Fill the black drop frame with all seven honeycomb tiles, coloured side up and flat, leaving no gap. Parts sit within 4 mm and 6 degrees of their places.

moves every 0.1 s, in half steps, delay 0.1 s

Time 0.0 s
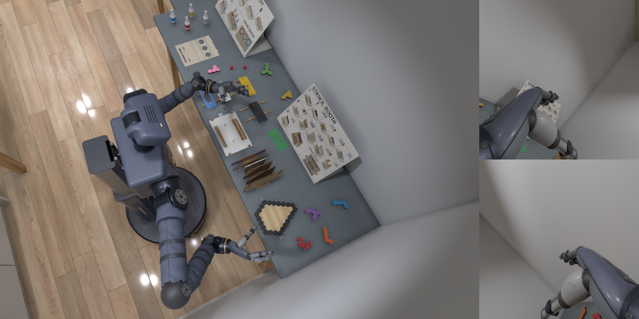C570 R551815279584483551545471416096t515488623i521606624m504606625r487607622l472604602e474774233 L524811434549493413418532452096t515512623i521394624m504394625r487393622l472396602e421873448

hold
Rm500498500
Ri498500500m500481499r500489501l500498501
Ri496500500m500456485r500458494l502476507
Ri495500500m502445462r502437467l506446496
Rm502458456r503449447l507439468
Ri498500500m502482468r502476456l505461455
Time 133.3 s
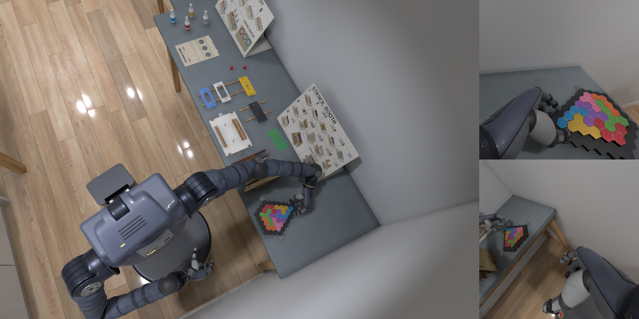C570 R493857265519557580574545450059t515496624i515596626m506543574r490540566l479539560e394845212 L601877324442577473456498590024t515480625i515426626m506457574r490461565l478461558e547817355

L489418462e472488548
L479434433r500500501e476496534
L471458414
L471482409
L476496420
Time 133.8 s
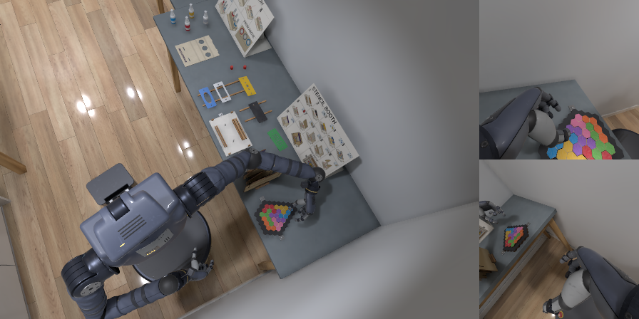C570 R493857266519557580574545450059t515496624i515596626m506543574r490540566l479539560e394846212 L597860311442577473456498590024t515480625i515426626m506457574r490460566l478461560e540816365

L483500443
L490500467
hold
hold
L500500500
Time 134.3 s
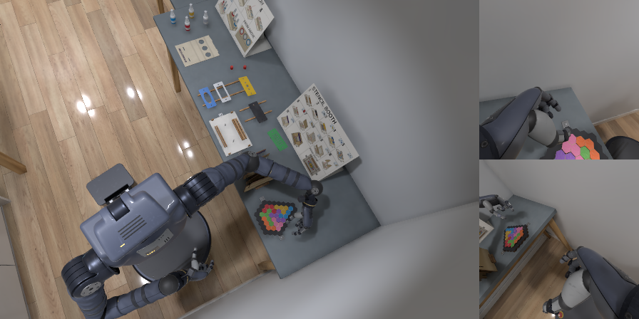C570 R493857265519557580574545450059t515496624i515596626m506543574r490540566l479539560e394846212 L593859298442577473456498590024t515480625i515426626m506457574r490460566l478461560e539819363

hold
hold
hold
hold
hold
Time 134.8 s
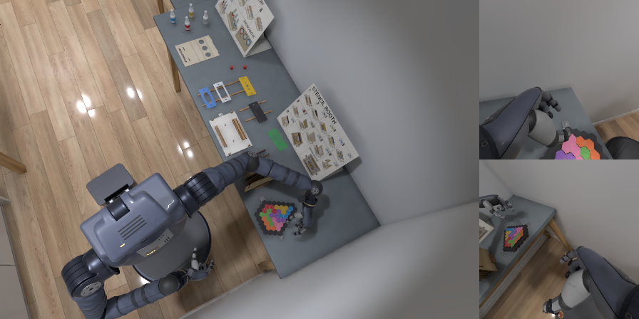C570 R493857265519557580574545450059t515496624i515596626m506543574r490540566l479539560e394846212 L593859298442577473456499590024t515480625i515426626m506457574r490460566l478461560e539819363

hold
hold
hold
hold
hold
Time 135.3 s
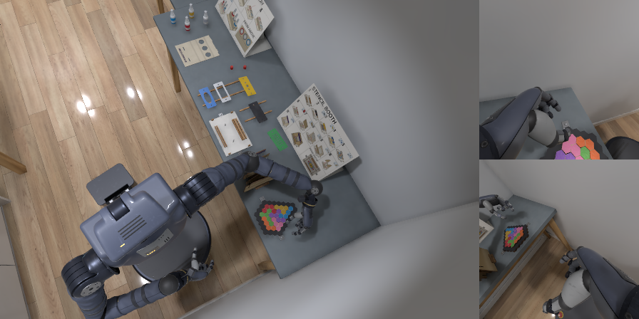C570 R493857265519557580574545450059t515496624i515596626m506543574r490540566l479539560e394846212 L593860298442577473456499590024t515480625i515426626m506457574r490460566l478461560e539819363

done
